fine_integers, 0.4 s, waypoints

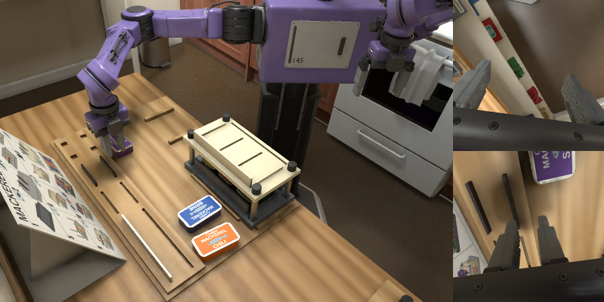R 380 -580 91, 0 1 -100, -61 79 1, 26. L 345 96 258, 0 0 -100, 0 100 0, 94. Base. Camera 1132 -341 757, -74 6 -67, 4 100 4
37977,-57976,9125,-10066,29738,168,2649,34544,9624,25802,-3,31416,-8,9400,0,0,0

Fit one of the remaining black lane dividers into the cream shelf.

38116,-60794,5221,-10075,29718,-25,2649,34567,9652,25777,-3,31421,-2,9400,-3,1,-2
